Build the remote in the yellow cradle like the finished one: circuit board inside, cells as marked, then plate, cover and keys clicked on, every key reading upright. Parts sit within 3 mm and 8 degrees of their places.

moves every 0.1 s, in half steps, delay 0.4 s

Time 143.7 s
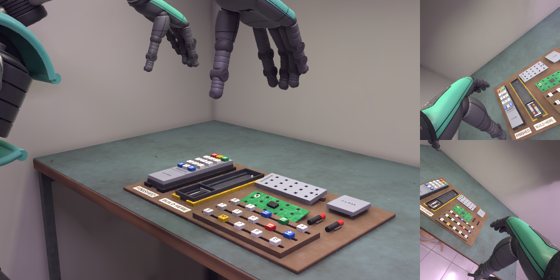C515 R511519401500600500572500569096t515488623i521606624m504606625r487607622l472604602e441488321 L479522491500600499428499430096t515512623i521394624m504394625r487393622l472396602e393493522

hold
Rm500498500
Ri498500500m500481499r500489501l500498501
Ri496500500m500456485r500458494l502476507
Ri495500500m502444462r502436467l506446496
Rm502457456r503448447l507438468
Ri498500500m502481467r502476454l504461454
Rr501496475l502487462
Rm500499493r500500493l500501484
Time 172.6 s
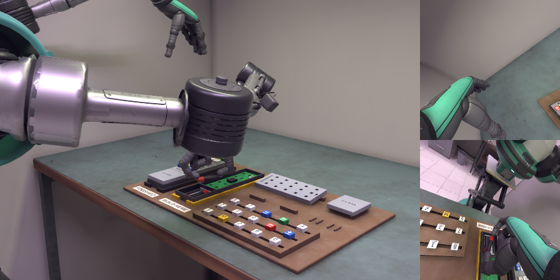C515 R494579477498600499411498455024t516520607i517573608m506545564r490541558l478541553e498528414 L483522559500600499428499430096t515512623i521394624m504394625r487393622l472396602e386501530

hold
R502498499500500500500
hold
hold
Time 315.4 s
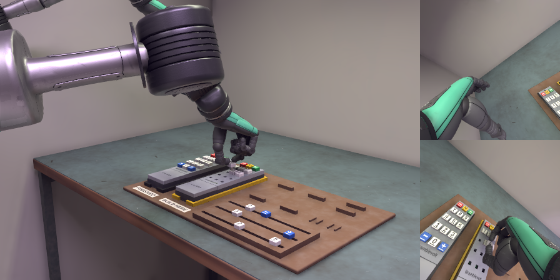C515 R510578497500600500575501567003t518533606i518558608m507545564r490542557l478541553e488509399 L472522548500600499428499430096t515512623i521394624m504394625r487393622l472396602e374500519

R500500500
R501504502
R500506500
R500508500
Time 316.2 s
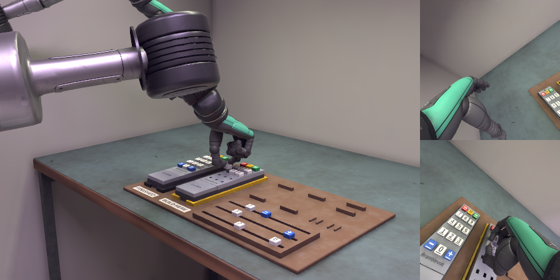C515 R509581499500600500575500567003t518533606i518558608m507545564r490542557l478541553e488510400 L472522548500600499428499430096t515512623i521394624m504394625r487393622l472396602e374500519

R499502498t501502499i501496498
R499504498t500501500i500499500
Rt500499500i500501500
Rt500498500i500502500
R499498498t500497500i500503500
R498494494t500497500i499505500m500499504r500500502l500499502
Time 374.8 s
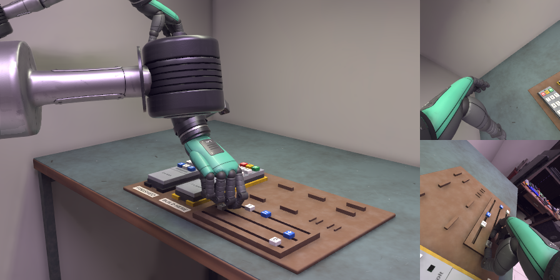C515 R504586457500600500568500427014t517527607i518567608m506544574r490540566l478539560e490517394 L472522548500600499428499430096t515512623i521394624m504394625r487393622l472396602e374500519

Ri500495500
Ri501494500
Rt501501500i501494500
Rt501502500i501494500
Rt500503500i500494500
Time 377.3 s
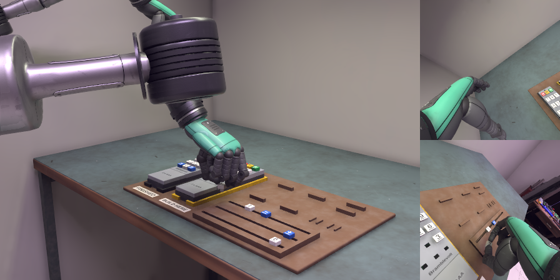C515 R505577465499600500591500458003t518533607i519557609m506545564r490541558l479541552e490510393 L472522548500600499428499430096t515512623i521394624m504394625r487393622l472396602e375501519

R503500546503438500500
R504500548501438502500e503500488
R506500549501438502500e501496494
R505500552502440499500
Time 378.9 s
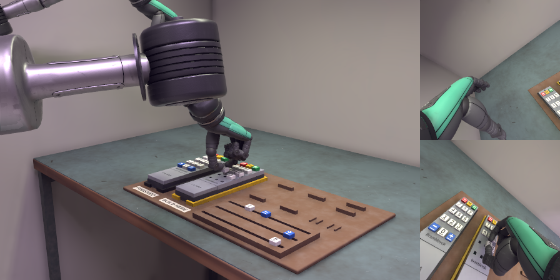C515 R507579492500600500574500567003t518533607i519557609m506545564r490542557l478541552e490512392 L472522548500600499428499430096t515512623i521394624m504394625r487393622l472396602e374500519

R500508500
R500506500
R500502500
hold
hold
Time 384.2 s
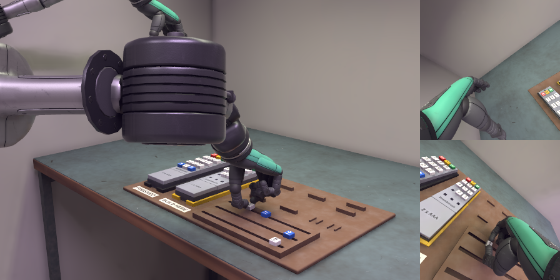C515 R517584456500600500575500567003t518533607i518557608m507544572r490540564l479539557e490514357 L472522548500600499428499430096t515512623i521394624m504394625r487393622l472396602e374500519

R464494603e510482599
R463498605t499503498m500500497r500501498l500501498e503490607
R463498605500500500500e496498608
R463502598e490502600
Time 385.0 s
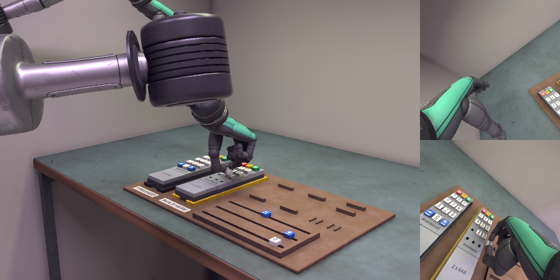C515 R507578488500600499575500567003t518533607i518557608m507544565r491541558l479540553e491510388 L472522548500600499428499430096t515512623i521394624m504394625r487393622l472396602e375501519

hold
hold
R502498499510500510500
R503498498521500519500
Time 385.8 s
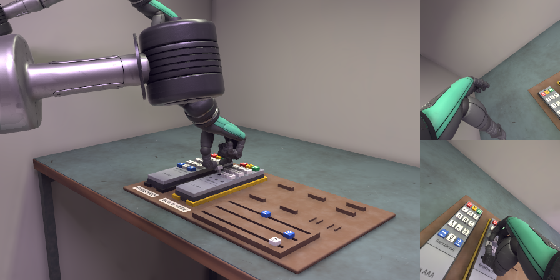C515 R504580495494600507575500567003t518533607i518557608m507545565r490541558l478541552e490513392 L472522548500600499428499430096t515512623i521394624m504394625r487393622l472396602e374500519

R498498501501500502500
hold
hold
hold
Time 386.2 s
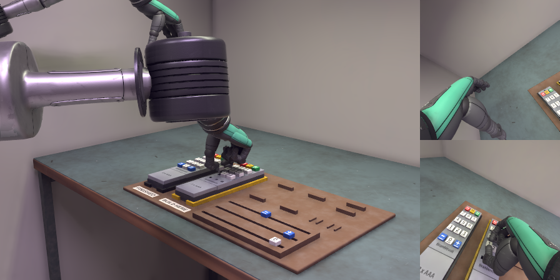C515 R504580495484597518574500567003t518533607i518557608m507545565r490541558l478541552e492516386 L472522548500600499428499430096t515512623i521394624m504394625r487393622l472396602e374500519

hold
R500502500
R499504498
R499506498
R500508500
hold
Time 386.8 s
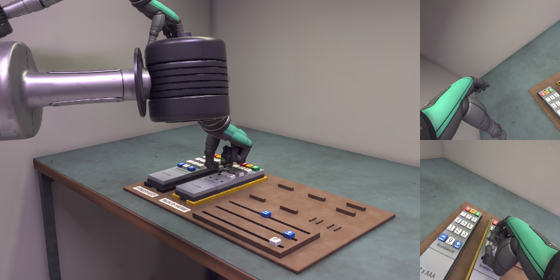C515 R504580495484597518575500567003t518533607i518557608m507545565r490541558l478541552e492516386 L472522548500600499428499430096t515512623i521394624m504394625r487393622l472396602e374500519

hold
hold
R500504500
R499506498
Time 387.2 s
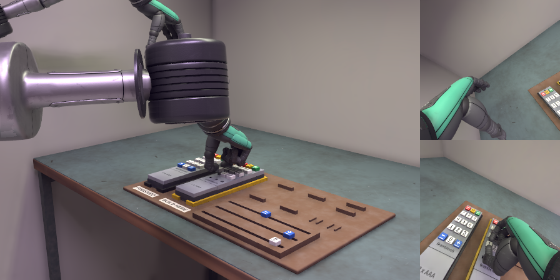C515 R504581495484597518575500567003t518533607i518557608m507545565r490541558l478541552e492517386 L472522548500600499428499430096t515512623i521394624m504394625r487393622l472396602e374500519

hold
hold
R502500499
R502496499
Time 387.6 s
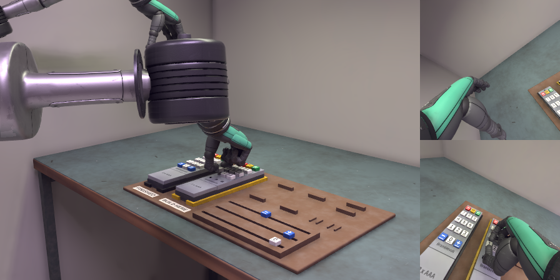C515 R504581495484597518575500567003t518533607i518558608m507545565r490541558l478541552e492517386 L472522548500600499428499430096t515512623i521394624m504394625r487393622l472396602e374500519

R500494500
hold
hold
hold
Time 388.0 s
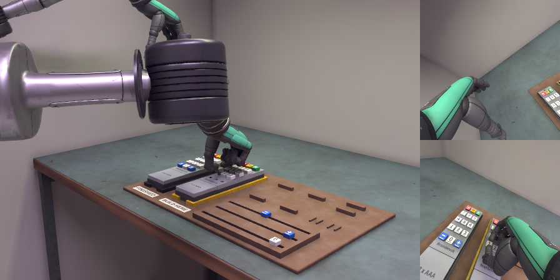C515 R504581495484597518575500567003t518533607i518558608m507545565r490541558l478541552e492517386 L472522548500600499428499430096t515512623i521394624m504394625r487393622l472396602e374500519

R500500500502500503500
R498500501505500503500
R500504500505500503500t500504497i501495499r500501500e501496494
R499506498e500496497
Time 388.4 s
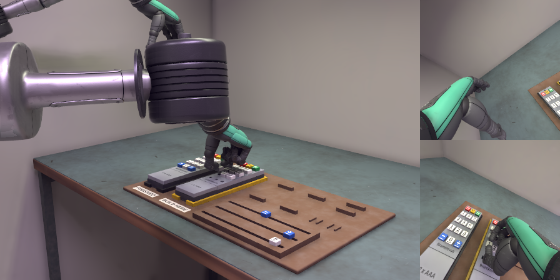C515 R504580495484597518575500567003t518533607i518558608m507545565r490541558l478541552e492516386 L472522548500600499428499430096t515512623i521394624m504394625r487393622l472396602e374500519

hold
hold
hold
R497502500
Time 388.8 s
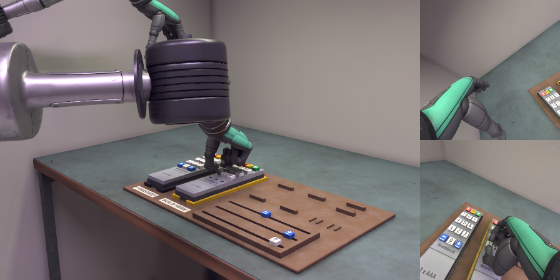C515 R504581495482596521575500567003t518533607i519558609m507545565r490542558l478541552e492516385 L472522548500600499428499430096t515512623i521394624m504394625r487393622l472396602e374500519

R497504500
hold
hold
hold
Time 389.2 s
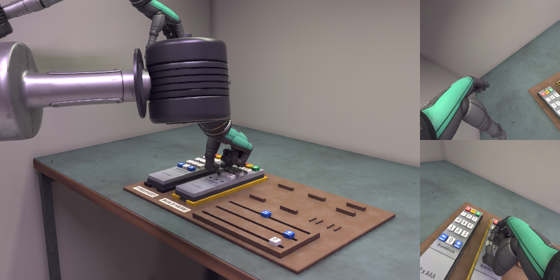C515 R504581495482596521575500567003t518534606i519558609m507545565r490542558l478541552e492516385 L472522548500600499428499430096t515512623i521394624m504394625r487393622l472396602e374500519

R500500500t500501499i501497498
R500502500t500500499i500499500
Rt500499500i500501500
R500500500498500497500t500498500i499502500
R497496500487500490500t500497501i500503500
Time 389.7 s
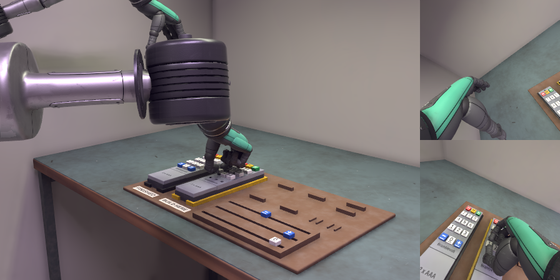C515 R504582495482596521575500567003t518534606i519558609m507545565r490542558l478541552e492517385 L472522548500600499428499430096t515512623i521394624m504394625r487393622l472396602e374500519

R493492498477500480500t500496500i499506499m500499504r500499502l500499502
R487494490473500475500t500498500m500499505r500497503l500500503
R484500480473500475500i499503499m500499507r500499506l500499504
R489512483482500484500t500501500m500500505
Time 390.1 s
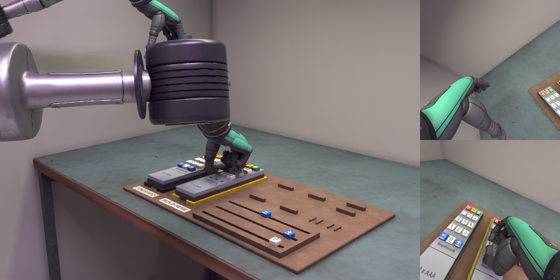C515 R504582495483597519574500567005t518532606i518559609m507545565r490542558l478541552e491516387 L472522548500600499428499430096t515512623i521394624m504394625r487393622l472396602e374500519

R497524492m500500504
R500534497r500500502l500500502
R499544496r500500502
R496542495e499510506
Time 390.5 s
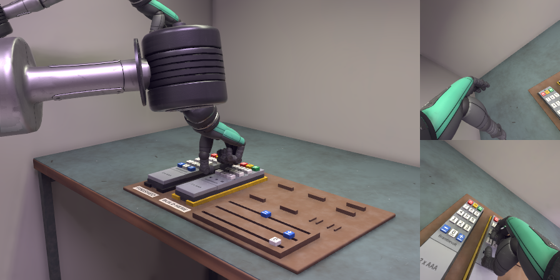C515 R502582492499600501575500567009t518530606i518564608m507544571r490540562l478540555e490513392 L472522548500600499428499430096t515512623i521394624m504394625r487393622l472396602e374500519

R495538494i499501505r500500501
Ri499502507l501499501
Ri499502508
R495532494t500496500i498508509
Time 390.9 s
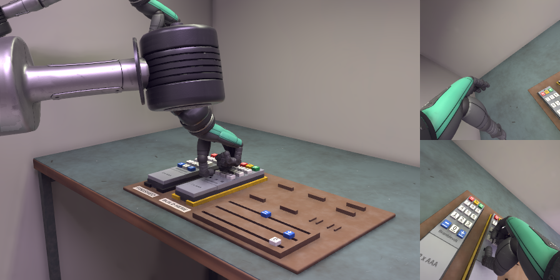C515 R503583492501600502575497566008t518530606i518562603m507544573r490541565l478540558e490514392 L472522548500600499428499430096t515512623i521394624m504394625r487393622l472396602e375500519

R495512494i498509509l500500501
R497492490i498511509
R507486477i498510507m499500501
R521486455i498509505
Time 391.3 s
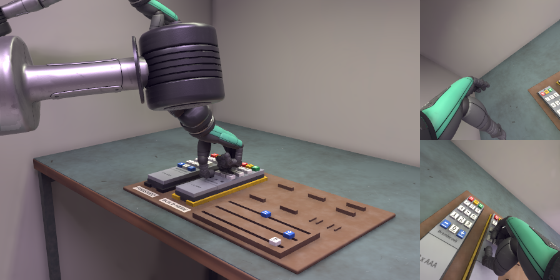C515 R503583492502600503575497566007t518531606i519562604m507544573r490540566l479539559e490513392 L472522548500600499428499430096t515512623i521394624m504394625r487393622l472396602e375501519

R536492426m500500501e510490429
R544494404500500500500i499500499e508496407
R549498395i501495496e502500396
R549498395i501494495e494502393
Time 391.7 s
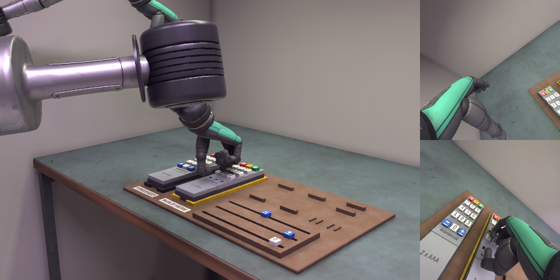C515 R503581489500600500574500567016t518527606i517571612m506544574r490540566l478539559e491512388 L472522548500600499429499430096t515512623i521394624m504394625r487393622l472396602e374501519

R549500395
R548500393
R548500393500498500500
R549500395
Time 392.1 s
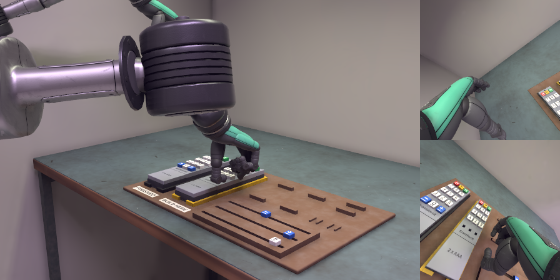C515 R512580470500600500575499567016t518526606i516571610m506544574r490540566l478539559e491512367 L472522548500600499428499430096t515512623i521394624m504394625r487393622l472396602e374500519

R549500395
R547500399
R538508419
R527516443
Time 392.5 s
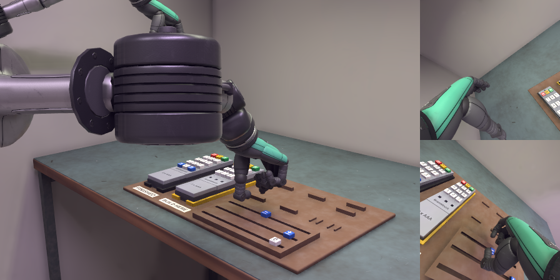C515 R522580448500600501574499567014t518526606i517568608m506544574r490540566l478539559e486515346 L472522548500600499428499430096t515512623i521394624m504394625r487393622l472396602e374500519

R512514470
R504506489
hold
hold
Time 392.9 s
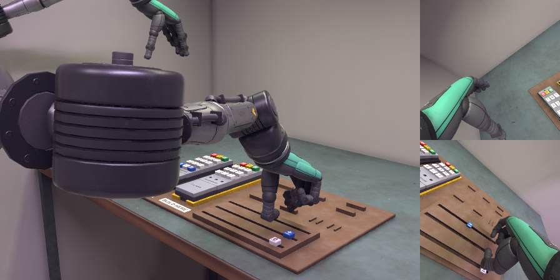C515 R530581429500600501574499567014t518526606i517568608m506544574r490540566l478539559e479518334 L472522548500600499428499430096t515512623i521394624m504394625r487393622l472396602e374500519

R498510504500502500500t500502500i501495500
R496520508500504500500
R496522508t500502500i501495500
R498516504t500503500i501495500
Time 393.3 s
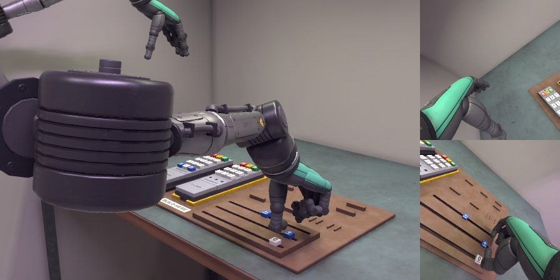C515 R531582426500600500574500567014t518526606i517568608m506544575r490540566l478539559e479519333 L472522548500600499428499430096t515512623i521394624m504394625r487393622l472396602e374500519

R500508500i500495500
Rt500503500i500495500
Rt500503500i500495500
Rt500503500i501495500
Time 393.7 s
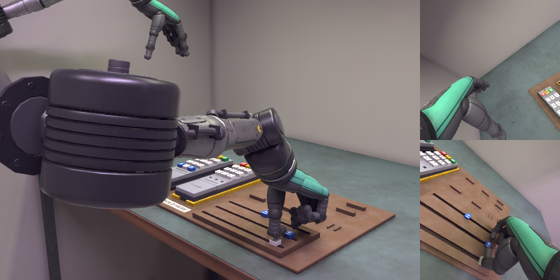C515 R531586428500600500575500566009t518529606i518562608m506544575r490540566l478539559e480519335 L472522548500600499428499430096t515512623i521394624m504394625r487393622l472396602e374500519

Rt500503500i501494500
Rt500501499i500498498m500500499
R499500498t501503497i501496496m500500497r500500497l501500498
R499490498
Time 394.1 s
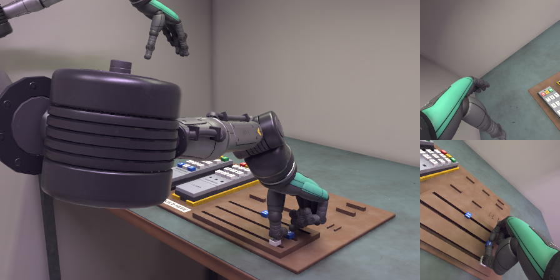C515 R531587428500600500575500566003t517532607i518557609m507544574r490540566l478539559e480519335 L472522548500600499428499430096t515512623i521394624m504394625r487393622l472396602e374500519

R498474501t500505498i501494498m500500497r500500497l501500497
R496460508m500500497r500500497
R491458520m500500497l501500498
R476468550i501494496m500500497r500500497l500500498
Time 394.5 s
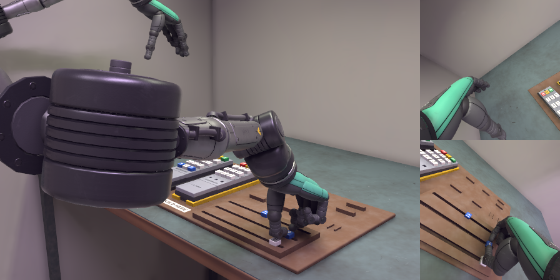C515 R531586427500600500575500566003t518533606i519557608m507544572r490540564l479540558e480519335 L472522548500600499428499430096t515512623i521394624m504394625r487393622l472396602e374500519

R462482578e532478554
R455492594i501494496m500500497r500501497l500500498e537474573
R454496597e535476580
R453500598e531482585
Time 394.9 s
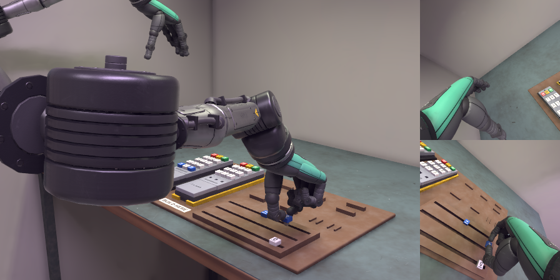C515 R529578432500600501575500566003t517533607i518557609m507544569r490540561l479540555e481517337 L472522548500600499428499430096t515512623i521394624m504394625r487393622l472396602e374500519

R453500596i501494497m500501498r500501499l500501499e526482591
R453500596500498500500
R454500597
R452500597
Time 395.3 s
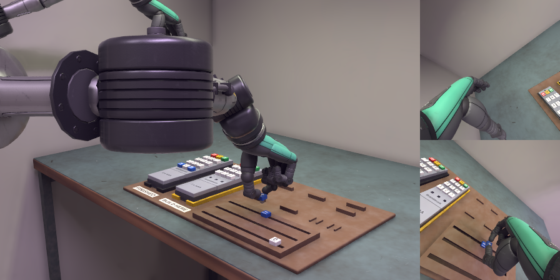C515 R520577452500600500575500566003t517533607i518557609m507544566r490541558l479540553e488513353 L472522548500600499428499430096t515512623i521394624m504394625r487393622l472396602e374500519

R454500593
R465508571e498498575
R477514549
R489510524
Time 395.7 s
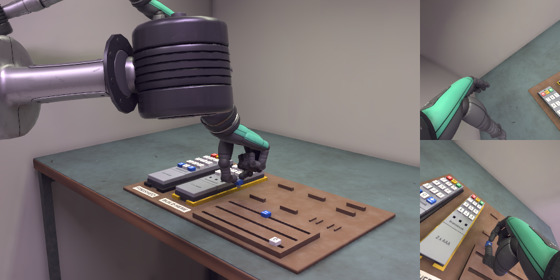C515 R511578473500600500575500567003t517533607i518557609m507545564r490542558l478541553e492511372 L472522548500600499428499430096t515512623i521394624m504394625r487393622l472396602e374500519

hold
hold
hold
R500500500
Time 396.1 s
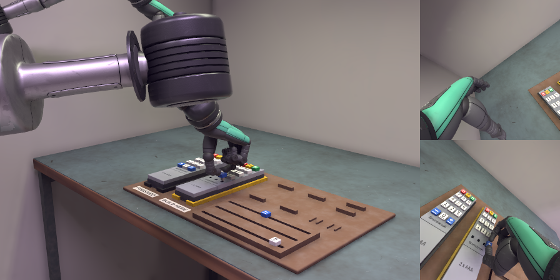C515 R505580484500600500575500567003t517533607i518557609m507545564r490542558l478541553e491511384 L472522548500600499428499430096t515512623i521394624m504394625r487393622l472396602e374501519

R501502502
R501506502
R500508500
hold
hold
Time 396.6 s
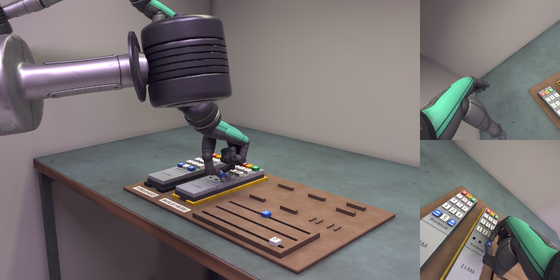C515 R505580484500600500575500567003t517533607i518557609m507545564r490542558l478541553e491511384 L472522548500600499428499430096t515512623i521394624m504394625r487393622l472396602e374501519

hold
R500502500t500503499i500497499
R500504500t500499500i500499500
R500504500i500501500
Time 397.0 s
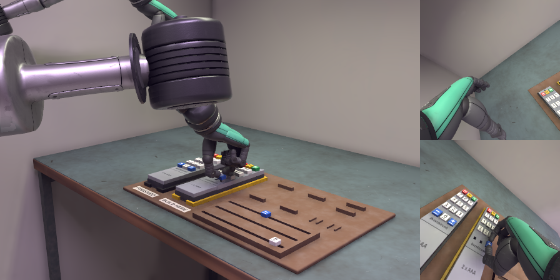C515 R505581484500600500574500567003t517533607i518557609m507545564r490542558l478541553e491511385 L472522548500600499428499430096t515512623i521394624m504394625r487393622l472396602e374501519

Rt500498500i500502500
R499498498t500497500i500503500
R497494492t500497499i499507499m500499504r500500503l500500502
R492494483t500499499m500499507r500500504
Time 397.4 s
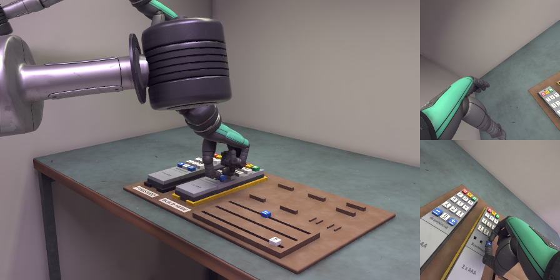C515 R505582484500600500574500567004t517532608i518557609m507545564r490542558l478541553e492512385 L472522548500600499428499430096t515512623i521394624m504394625r487393622l472396602e374501519

R487500477t500501499i499504499m500499507r500499503l501499505
R491514482i500501500m500500506r500500502
R497526492r500500502l500499504
R499534498r500500502l500500502
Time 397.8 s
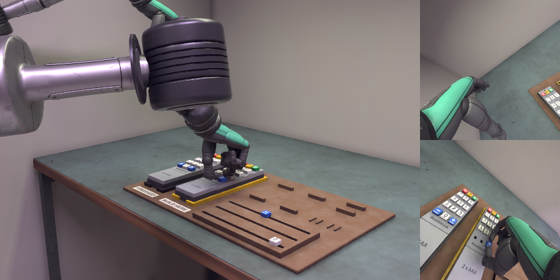C515 R505581483500600500575500567009t517529607i518562608m507544566r490542559l478541554e492512383 L472522548500600499428499430096t515512623i521394624m504394625r487393622l472396602e374501519

R497540500r500500502
R496540498r500500502e500508510
Ri499503506
Ri498504507r500499501
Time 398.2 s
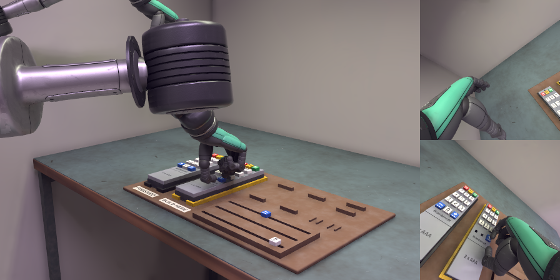C515 R504583481501600501575498567008t517530606i518562606m507544573r490541562l479539558e492513381 L472522548500600499428499430096t515512623i521394624m504394625r487393622l472396602e375500519

R493534495i498505508r500499501l500499500
R493530495t500496500i498510509
R493512495i497512510
R495490494i497513510r500500501
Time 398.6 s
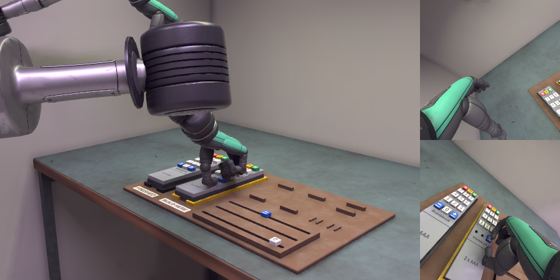C515 R504584481502600503575496566007t517530606i519561602m507544574r490541565l479540559e492513381 L472522547500600499428499430096t515512623i521394624m504394625r487393622l472396602e375501519

R505484481i497513508
R516486462
R525492435
R531494414i501496497l501500501e495500417
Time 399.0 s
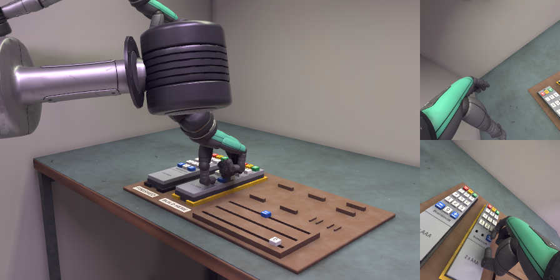C515 R503582481501600502575498567013t517527606i517565608m507544574r490540565l478539559e492512381 L472522548500600499428499430096t515512623i521394624m504394625r487393622l472396602e375501519

R536498400i502493495e489502402
R537500399i502493495e482506400
R536500400e476512405
R537500402i500498499
